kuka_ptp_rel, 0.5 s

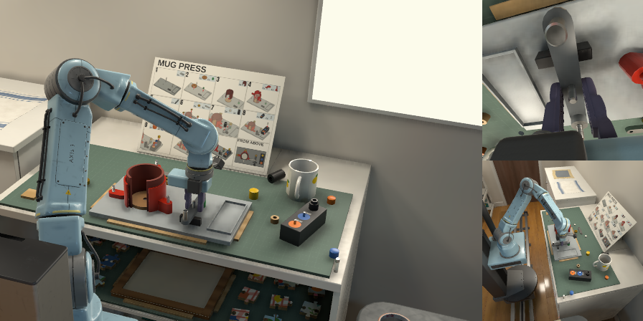R joints -28 38 -67 114 24 67 103, 472 -143 918, -1 0 -100, 2 100 0, 21. Torso joints 442. Base. Camera -823 -572 1762, 86 22 -46, 27 -96 5

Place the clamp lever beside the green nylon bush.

PTP_REL {A1 -0.02, A2 0.02, A3 -0.03, A4 0.00, A5 0.01, A6 0.01, A7 0.06}
GRIP(36.6)
